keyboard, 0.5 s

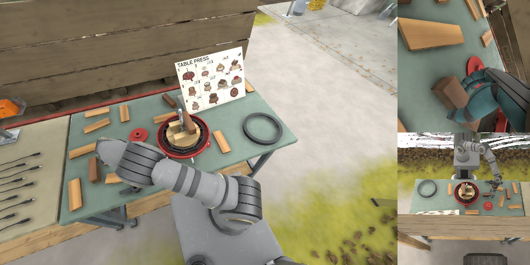R -319 711 369, 34 94 -9, -30 19 93, 46, tips 12 10 105, 20 69 105, 5 69 106. Base. Camera 747, 0 82 57, 100 0 0

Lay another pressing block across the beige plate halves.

> f1 x6 thumb 0 4 0 index 0 -4 0 middle 0 -5 0
